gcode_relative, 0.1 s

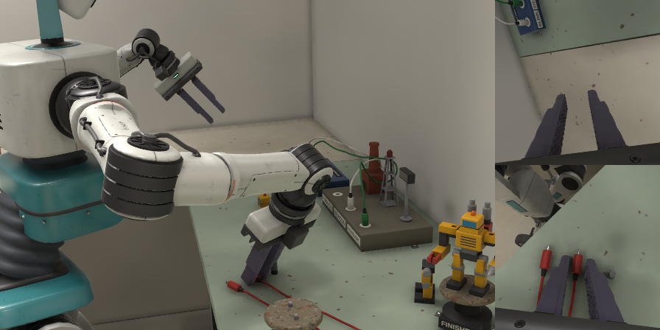R 244 -371 816, -6 50 -86, 99 12 0, 23. L 549 209 955, 59 -22 -77, -66 41 -63, 31. Base. Camera -328 -1183 1348, 54 78 -31, 81 -59 -5

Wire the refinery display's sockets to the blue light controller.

T1 G91 G1 X0.0 Y0.0 Z0.0 A0.0 B0.0 C0.0 S0.0
